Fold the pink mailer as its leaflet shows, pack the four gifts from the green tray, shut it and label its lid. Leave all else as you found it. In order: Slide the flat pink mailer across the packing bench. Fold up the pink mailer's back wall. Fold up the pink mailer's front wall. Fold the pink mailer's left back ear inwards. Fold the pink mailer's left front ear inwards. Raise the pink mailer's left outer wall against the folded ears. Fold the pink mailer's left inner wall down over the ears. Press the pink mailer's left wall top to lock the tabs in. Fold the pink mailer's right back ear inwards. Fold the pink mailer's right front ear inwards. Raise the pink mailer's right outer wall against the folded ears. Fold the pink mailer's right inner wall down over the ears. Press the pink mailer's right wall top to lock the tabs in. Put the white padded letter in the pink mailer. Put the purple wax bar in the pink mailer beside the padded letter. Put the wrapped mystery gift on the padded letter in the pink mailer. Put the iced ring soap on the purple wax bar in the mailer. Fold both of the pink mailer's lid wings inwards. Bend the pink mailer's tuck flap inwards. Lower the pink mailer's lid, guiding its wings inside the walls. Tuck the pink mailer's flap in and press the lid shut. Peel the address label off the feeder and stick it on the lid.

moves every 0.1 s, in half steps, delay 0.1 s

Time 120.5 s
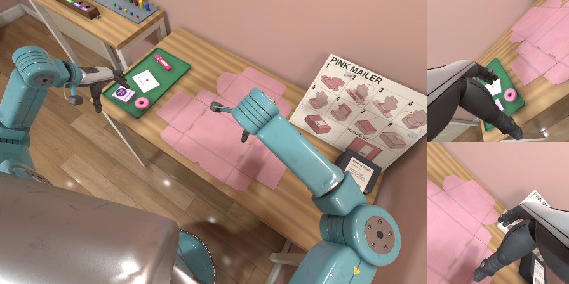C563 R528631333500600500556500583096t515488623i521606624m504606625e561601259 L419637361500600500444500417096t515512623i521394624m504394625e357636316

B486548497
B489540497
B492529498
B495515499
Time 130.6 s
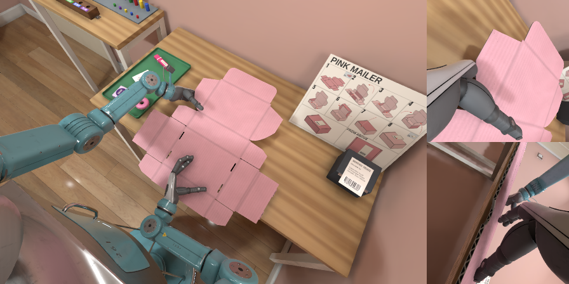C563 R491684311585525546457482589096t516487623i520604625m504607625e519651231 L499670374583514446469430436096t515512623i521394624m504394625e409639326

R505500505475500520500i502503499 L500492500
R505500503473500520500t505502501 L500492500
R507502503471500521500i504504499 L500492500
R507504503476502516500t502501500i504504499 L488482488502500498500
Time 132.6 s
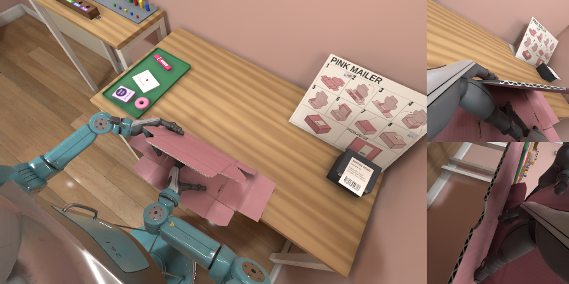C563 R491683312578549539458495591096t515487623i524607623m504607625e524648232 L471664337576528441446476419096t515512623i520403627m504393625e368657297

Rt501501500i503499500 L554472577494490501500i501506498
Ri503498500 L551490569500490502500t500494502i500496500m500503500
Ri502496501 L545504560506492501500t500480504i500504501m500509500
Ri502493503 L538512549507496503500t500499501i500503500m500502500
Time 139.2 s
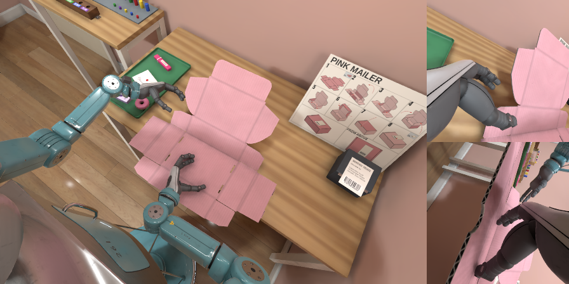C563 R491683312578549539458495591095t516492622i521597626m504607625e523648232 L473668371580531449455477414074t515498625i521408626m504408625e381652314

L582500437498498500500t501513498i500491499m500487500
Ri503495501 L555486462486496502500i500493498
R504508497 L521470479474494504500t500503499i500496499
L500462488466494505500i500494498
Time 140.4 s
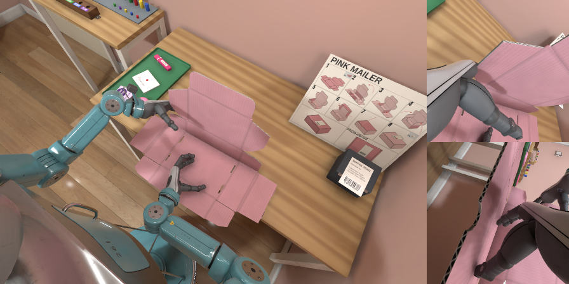C563 R491683312578549538458495591095t516492622i520596627m504607625e523648232 L478655345583519448462452421096t515512623i522393623m505392625e375657302

Ri504499500 L461544441532518495500i499501501
Ri504500500 L466554446532518497500m498503500
L469558454528518498500m497504500
L481542470516514500500i500502500
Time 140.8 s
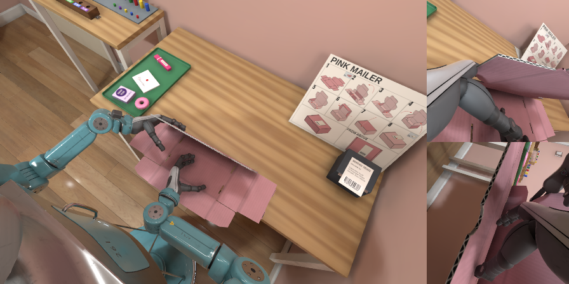C563 R491683312578549538458495591094t516492622i521596626m504607625e523648232 L469664333579528445451473417096t515512623i521393624m506392625e363657293

L497516494504506501500t500492502i500507502m497502501
Ri504499501 L519488532494496501500t500495502i500512502m498501501
Rt502500500i504498501 L538468563488490500500t500496501m498503501
L550468578490490499500t500487503i500507502m499506501
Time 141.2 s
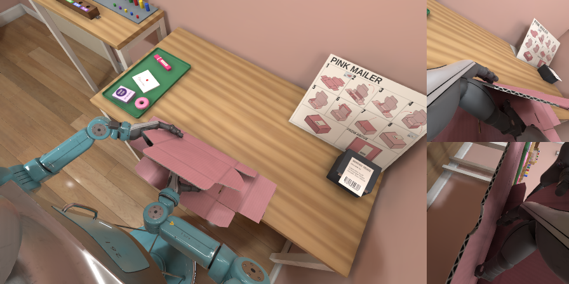C563 R491683312578549538459495591094t516492622i521596627m504607625e523648232 L470664335578528444450476417094t515507624i521403626m505393625e367657297

Rt503500500 L550482576498490500500t500475503i500510502m500510501
L544500564504492501500t501468501i500516502m500511501
L538510555507494503500t501475499
Ri504499500 L531516544507496503500t501485497i500510499m500506500
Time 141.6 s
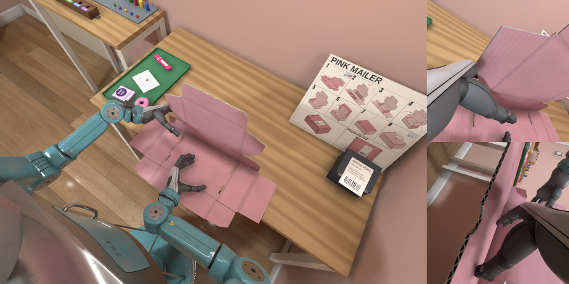C563 R491683312578549538458495591094t516492622i521595627m504607625e523648232 L480661350581528449454475414054t516480627i521417628m504404626e378656306

Ri504500500 L524518537505498503500t499512498i500497498m500512499
L519520530502498502500t499522499i500490497m500505499
Ri504499501 L516520526t499522499i500488498m500500499
L512522527
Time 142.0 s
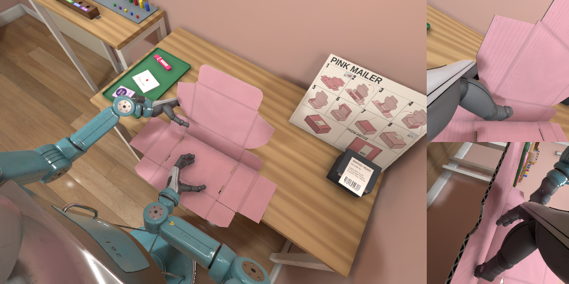C563 R491683312578549538458495591094t516492622i521596627m504607625e523648232 L485665357581530451456477413059t515488625i521415626m504413626e384654310

Ri504501500 L505522532
Ri504502499 L468512543
Ri504504498 L430500557
Ri504504499 L410494560
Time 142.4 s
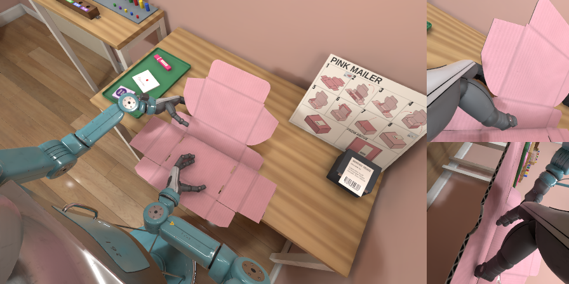C563 R491683312578549538458495591094t516492622i521596627m504607625e523648232 L481668365582530451456477413070t515496624i521411625m504410625e382652314

Ri504502500 L413494555
Ri504501500 L444496534
hold
Ri504501500
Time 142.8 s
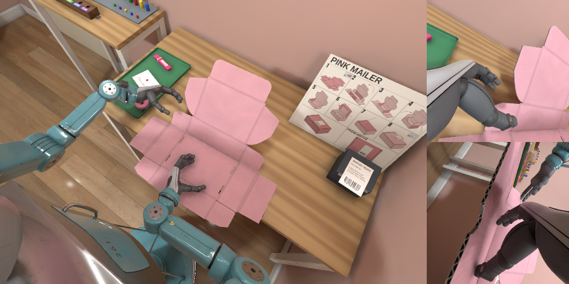C563 R491683312579549538459496591095t516492622i521596626m504607625e523648232 L467667374582530451456477413071t515496624i521411625m504410625e376650316

Ri504500500 L502500500
hold
hold
Ri503500501
Ri503499501
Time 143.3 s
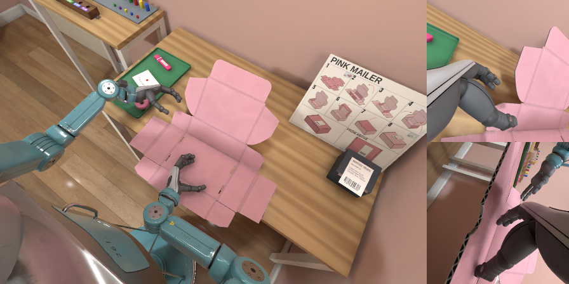C563 R491683312579549538459495591095t516492622i521596626m504607625e523648232 L467667374582530451456477413071t515496624i521411625m504410625e376650316

hold
Ri504502499
Ri504503499
hold
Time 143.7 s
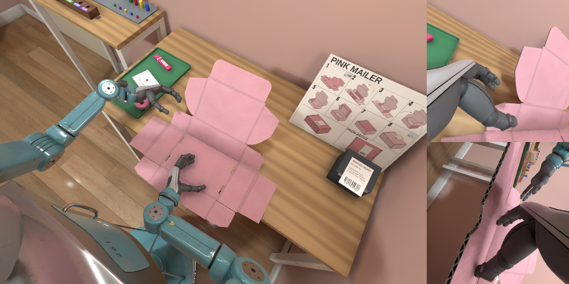C563 R491683312579549538459496591095t516492622i521597626m504607625e523648232 L467667374582531451456477413071t515496624i521411625m504410625e376650316

hold
hold
hold
hold
hold
Ri504502500
Ri504501500
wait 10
Ri503500500
hold
hold
hold
hold
hold
Ri503499500
hold
hold
Ri503498501
hold
Ri503497501
hold
hold
hold
hold
hold
hold
hold
hold
Re487514480
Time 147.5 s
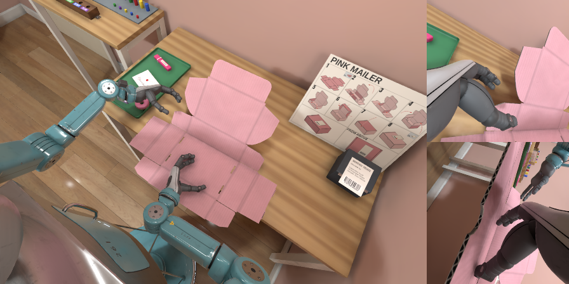C563 R491683312578549538458495591095t516492622i521596626m504607625e523648232 L467667374582530451456477413071t515496624i521411625m504410625e376650316

Re477526465
Ri504499500e474526463
hold
hold
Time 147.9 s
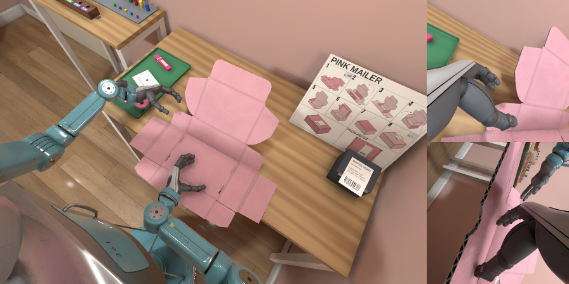C563 R491683312578549538459496591095t516492622i521596626m504607625e519652226 L467667374582530451456477413071t515496624i521411625m504410625e376650316

hold
Ri503498501
Ri503497501
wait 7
R512490470496492503500t500513504i501496501m500495500 L495496482514510502500t500495500i500505500m500504500
R520472441495480505500t499513503i501493499m500490500 L490490461527520502500t500489500i500510500m500510500
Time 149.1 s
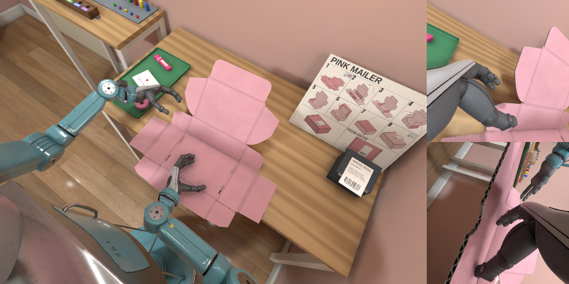C563 R492683310577550540457496590091t517494623i522595627m504605625e522652224 L466667373580533450454480413069t515495624i521412625m504411625e375650316

R526470431497472505500t498509502i499493499m500488500 L490488447531524504500t500487500i500512500m500512500
R529480435497468507500t499508499i499495498m500488500 L490492445531522504500t500488500i500512500m500512500
R529488435497466507500t499501499i500499499m500488500 L492500447531524502500t500490500i500511500m500511500
R522490432499464506500t500501500i500498500m500495500 L498504448531524502500t500497500i500505500m500505500
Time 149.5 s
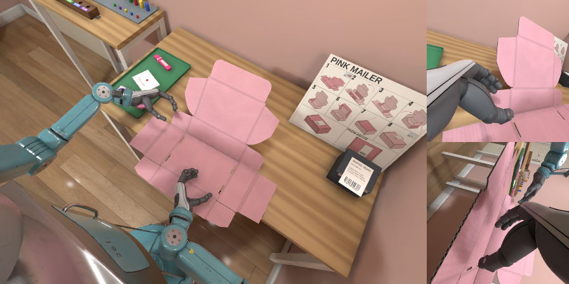C563 R497678296564554555437496578067t515506624i521587625m504590625e539641208 L464666361570547447440498420039t515481624i521427625m504426625e370651312

R504496420499466504500t500499500i500499500m500499500 L505504449531524504500t500498500i500504500m500504500
R485504413496468501500t500512500i500492500m500498500 L511502450531524504500t500501500i501500500m500501500
R468512410496470499500t500501500i500499500 L517502453531524502500t500494499i500505499m500503499
R461520415498474498500t500505500i500497500m500497500e504472445 L526504456531524502500t500498500i500501500m500501500
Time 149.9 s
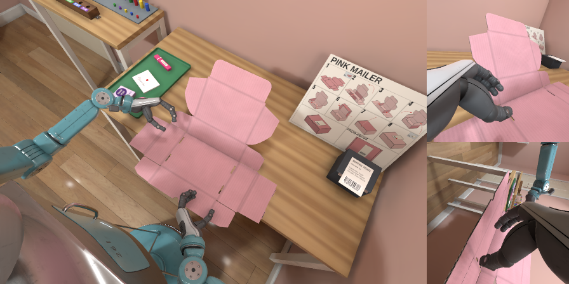C563 R494679279548556567420496560058t515511625i521582625m504587625e546630190 L466667351560561448427514433034t515478624i521430625m504429625e368651311

R467550440500484498500t500497500i500503500m500499500e492498471 L536504456531524502500t500496500i500503500m500502500
R479578471500492498500 L544504459531524504500t501489498i500506499m500504499
R494586501 L553508462531522504500t499500500i500499500m500499500
R507574521 L559510463531522504500t499503500m500498500
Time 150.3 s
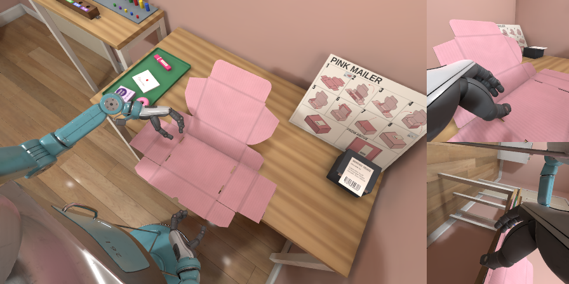C563 R490692271543555571416497554061t515509625i521585625m504586625e543633187 L475669342550573454417526451022t516471623i521435625m504432624e373652312

R520554538i500501500 L561510463531522502500t499506501
R525536543 L563510462531524502500
R517518530 L563510462531524504500
R506506511 L563512462531522504500
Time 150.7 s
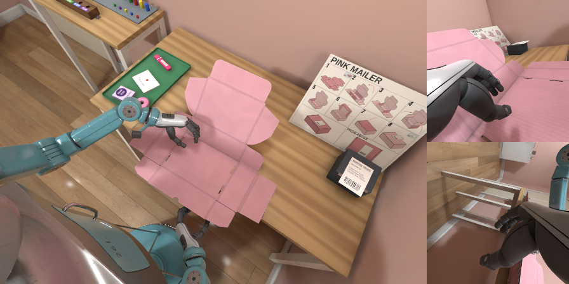C563 R493701279543556571416497554062t515509625i521585625m504586625e541636192 L488671334541584464409532473031t515476624i521431625m504430625e384652314

L558528465529520502500
L548544471524518500500
L528552484514510500500
R500494500 L509546495
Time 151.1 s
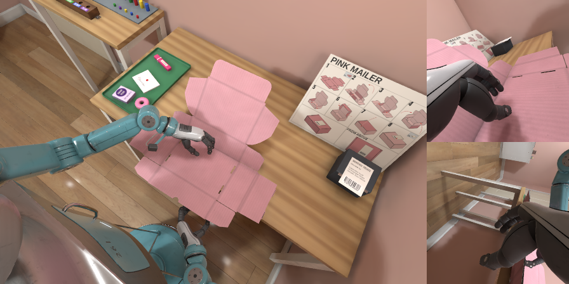C563 R493701279543556571416497554062t515509625i521585625m504586625e541636192 L498680329536590474407534490031t515477624i521431625m504430625e393652314

R501470506496500503500 L500528498
R503446510491502507500e528470512 L498518498500500502500
R501434510484502515500e537462519
R495434505478502517500e536460523
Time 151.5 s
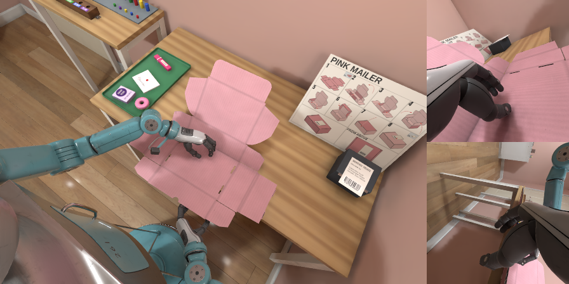C563 R493692280541562567416496555062t515509625i521585625m505585625e546631194 L498681329535590475407534491027t516473623i521431625m504430625e393652313

R493438509475502520500 Lt498505501
R496444515473504522500 Lt498507502
R501452520471504522500m498502500 Lt498509502
R504456526471502522500m498503500 Lt498510502
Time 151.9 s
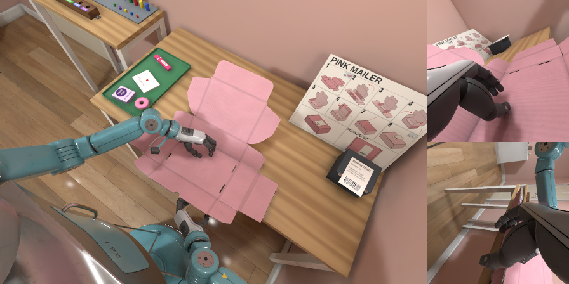C563 R492681281532580551418496557061t515509625i521585625m505584625e553622202 L498681329535590475406534491026t516471623i521431625m504430625e393652314

R506460529473502522500 Lt497511502
R509464531473504522500m498504500 Lt497512502
R513470532471504521500 Lt497512503
R515472536471502521500 Lt497513502
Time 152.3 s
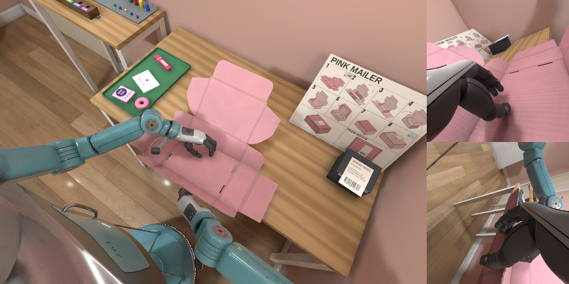C563 R493675285520592533419497559062t515509625i521585625m504585625e557612212 L498681329536590475407534491027t516472623i521431625m504430625e393652313

R520476540471502521500 Lt497513502
R522480541471502521500m498503500 Lt497514502
R527484545471502521500e503440558 Lt497514502
R530490550472502518500 Lt498515502
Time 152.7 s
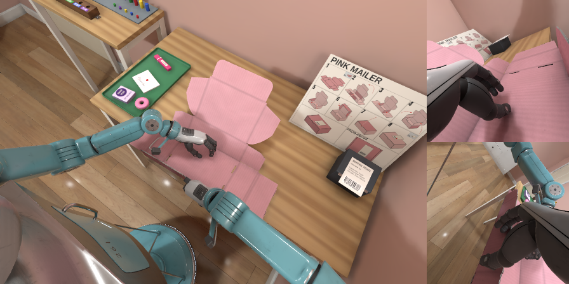C563 R497672291507599511420499559062t515509625i521585625m504586625e559600223 L498681329536590475407535491028t515473624i521431625m504430625e393652313

R537500559474504516500
R537508561482506515500t500496500i500503500m498505500 Lt498516501
R526504541500514512500t500491500i500509500m498511499
R514496512518524510500t500486500i500514500m498519499 Lt498517501
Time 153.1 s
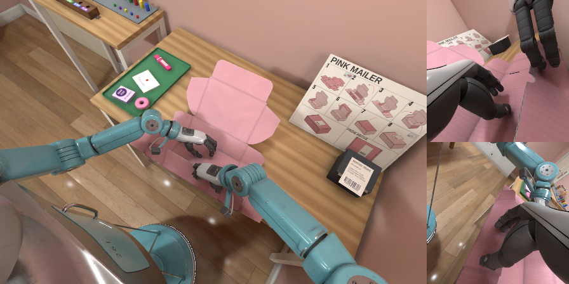C563 R502672301496600499422498563070t515505625i521589626m504590625e557599231 L498681329536590475407535491029t515474624i521431625m504430625e393652313

R508490497525528506500t500484499i500516499m498525498
R503490493525530506500t500488498m498522497 Lt497517501
R499492490525528508500i500505498m500511498 Lt498518501
R499490492525528508500i499502499m502496501
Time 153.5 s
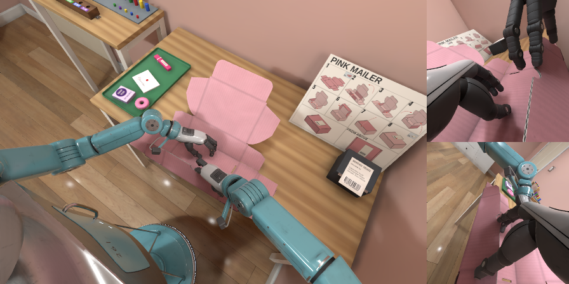C563 R503669300492598518437481575096t515489623i522605625m502616623e560601218 L498681329536590475407535491030t515475624i521431625m504430625e393652313

R499492492523530507500m502491503
R501494494521532503500t499500500i500503499 Lt498518501
R502502498508532499500 L494518499
R503510504495532495500
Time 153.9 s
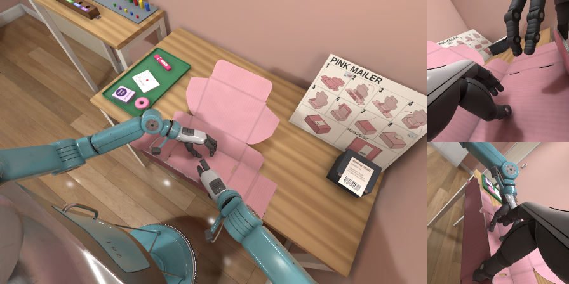C563 R502668299496595531456470585096t516487623i521604625m504607625e557614206 L498681329536590475407535491031t515476624i521431625m504430625e393652314

R501518508485532492500
R501520510476528491500t499502501
R499522510472524490500
R496522511470522490500
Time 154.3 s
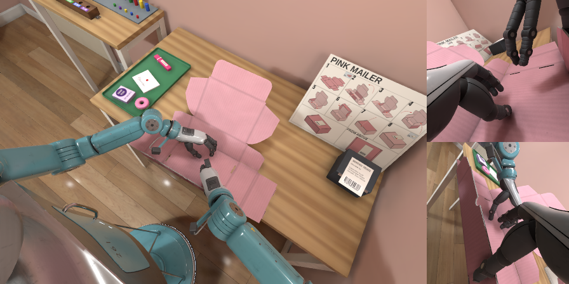C563 R503672300507598516474486595096t515487623i521605625m504607626e554620214 L498681329536590475407535491031t515477624i521431625m504430625e393652314

R493522509469520493500
R493522509467520495500
R494522511467518495500
R494524511465518495500
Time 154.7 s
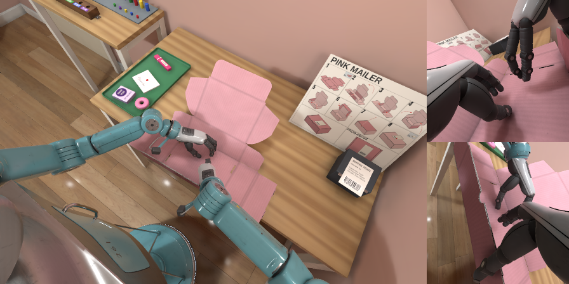C563 R502677300512599491488510599096t515487623i521605625m504607626e550623228 L498681329536590475407535491032t515477624i521431625m504430625e393652314

R494524511465516495500 Lt497516500
R494522511465512497500t500502501
R497512508478506499500
Lt497515501
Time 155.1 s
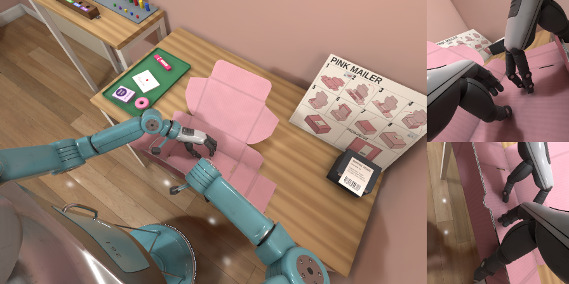C563 R500679302513594470497531595096t515489623i521605625m503604625e544623239 L498681329536590475407535491032t515477624i521431625m504430625e393652314

hold
Rm501503500
Rt500499500 Lt498514501
Rm502504501
Rm502504501 Lt498513502
Rm502505500 L485500506t498522500i500492500m500493500
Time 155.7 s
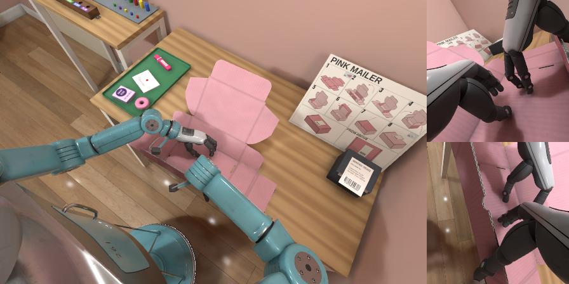C563 R500679302513595470498530595096t516488623i521605625m504604625e544623239 L498681329536590475407535491032t515477624i521431625m504430625e393652314

L464466519496498501500t498530499i500486500m500487500
Rm501506500 L441450537492490499500t498532497i500486500m500486500
L425458552486482500500t501507499i500491500
Rm501507500 L415480557482478501500t502491501e433494500
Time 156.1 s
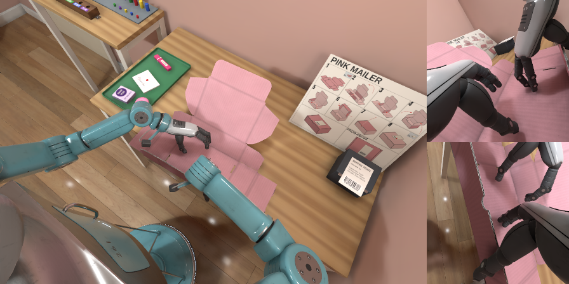C563 R500679302513595470498530595096t516488623i521605625m504604625e545623239 L487673336537589473407533483077t513507623i521416625m504416625e383651316

L412490562480476501500t502485501
Rm501508500 L412494562480474501500
Rt499501500 L412496562480474501500
L416498559480474501500
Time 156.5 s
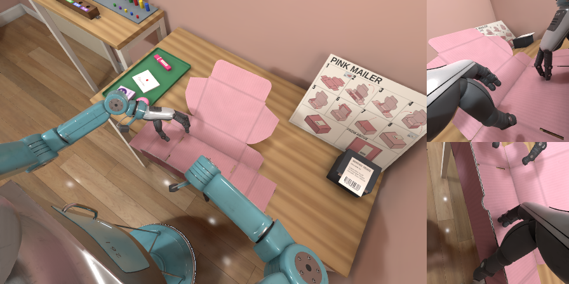C563 R500679302513595470498530595096t516488623i521605625m504604626e544623239 L468671348543584468413529461063t515493624i521415625m504414625e369649315

Rt499500500m502509499 L422498560480474503500
L437502556478472503500
L461506548478470501500
Rt499501500m501510499 L480508541478470501500
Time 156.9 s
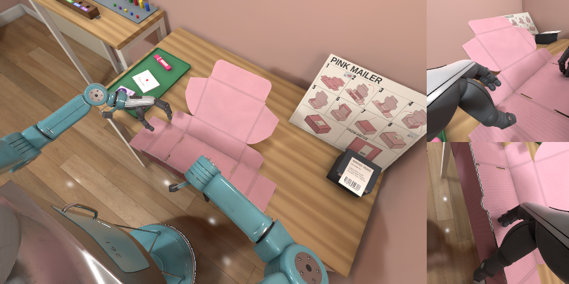C563 R500679302513595470498530595096t515487623i521605625m504605626e545623239 L455671359549580464423521440063t515492624i521415625m504414625e361646314

L491510536478470501500
L499512535478470501500
Rm501510498 L503514534478472501500
Rm501511498 L514518538480472503500
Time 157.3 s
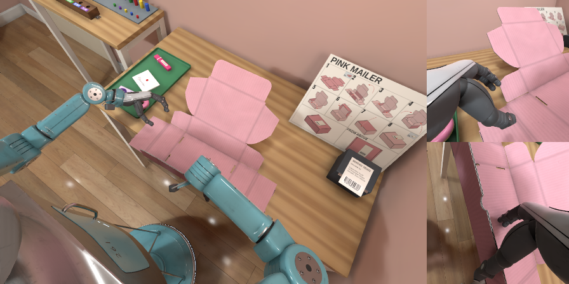C563 R500679302513595470498530595096t515488623i521605625m504605626e544623239 L454673366556574463437509422063t515492624i521415625m504414625e362647314

L531522544482474503500
Rt500501500 L548530525486482502500
L561538489494492501500
Rt500502500m501512498 L546534457
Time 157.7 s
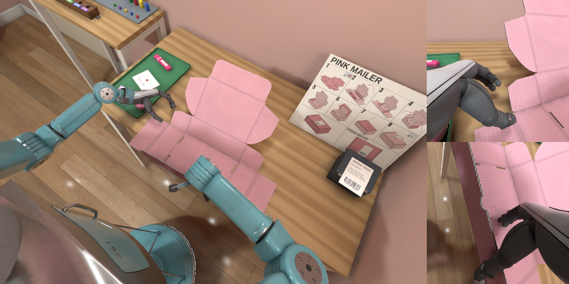C563 R500679302513595470498530595096t515488623i521605625m504605625e544623239 L463679370560571463448500415063t515492624i521415625m504414625e372650315

R502514498 L510514442
Rt500502500 L483500438
Rt500502500 L475494439
Rt500503501m501513498 L485488440
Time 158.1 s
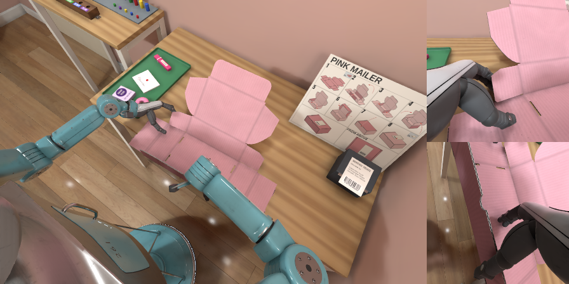C563 R500679302513595470498530595096t516491623i521605625m504605625e544623239 L462680358561571464449500414063t515492624i521414625m504414625e366653307

L504480443
L523472448
L538470454e525516478
Rm501513498 L548472467i501501500
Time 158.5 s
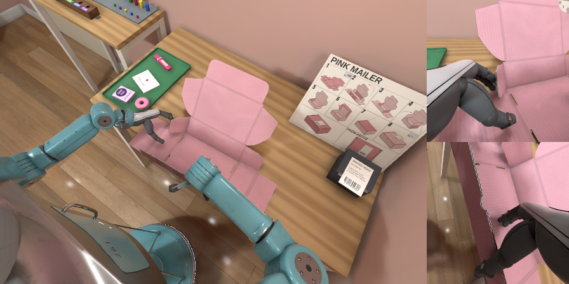C563 R501679302513595470498530595096t516492624i521605625m504605625e545623239 L466674346561571464449500414063t515492624i521414625m504414625e366655301

Rm501514498 L558478479
Rt499501500 L565488488500500500500
L568500496
Rm501514497 L531506491
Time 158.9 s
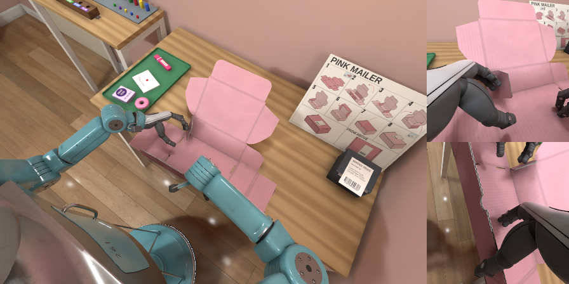C563 R501679302513595470498530595096t516492624i521605625m504606626e545623239 L479671343561571464449500414062t515492624i521415625m504414625e378657301

L468504476
L417502472
L401500484
L402498508
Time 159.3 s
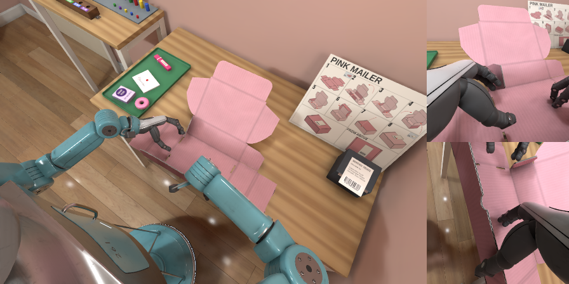C563 R501679302513595470498530595096t515493624i521605625m504606625e545623239 L466671338561571464449500414062t515492624i522415625m504414625e365656296

Rm501515497 L406496532i500499500
L407498528
L409504501
L415508470
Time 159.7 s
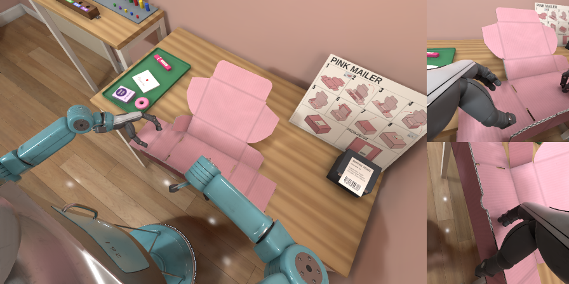C563 R501679302513595471498530595096t515493624i521605625m504607625e545623239 L446671341561571464449500414063t515492624i522414625m504414625e346648294

Rt500500499 L419512447e425460432
L427518430e433460417
Rt501500500 L438522420e443458413
L459526417e462464419
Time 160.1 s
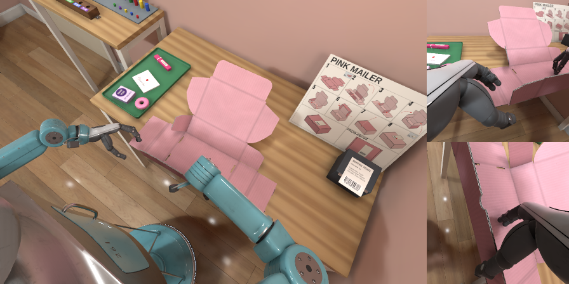C563 R500679302513595471498530595096t516492623i521605625m504607625e545623239 L430674327561571464449501414063t515492624i522414625m504414625e332639278

L484532419e485480425
Rt499501500m501513497 L518532445e515512449
L553528486e547546487
L570518524e562562521
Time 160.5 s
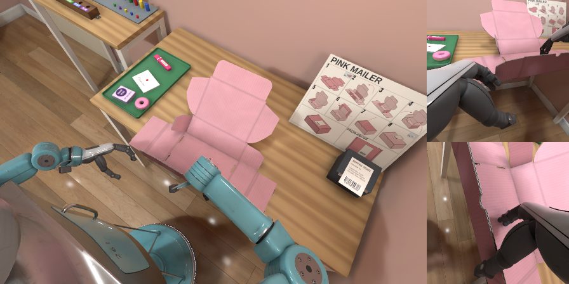C563 R501679302513595470498530595096t516493623i521605625m504607625e545623239 L433680316561571464449501414063t515492624i522414625m504414625e335641267

Rt499500500 L563506545e561554542
L559500546
Rm501512498 L564498537
Rm501509499 L570494520
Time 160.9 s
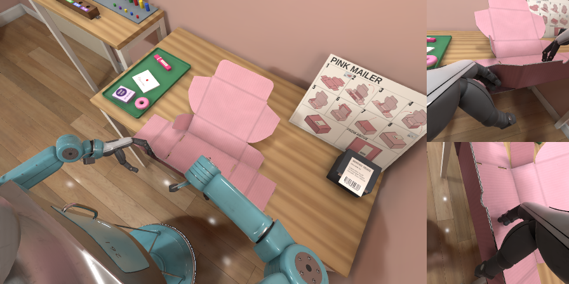C563 R501679302513595471498530595096t516492623i521605625m504610624e544623239 L446681324561571464449500414062t515492624i521415625m504414625e348651276

L571488500
Rm502508499 L568482482i500499500
Rm502507500 L562480467
L550482452i500499500
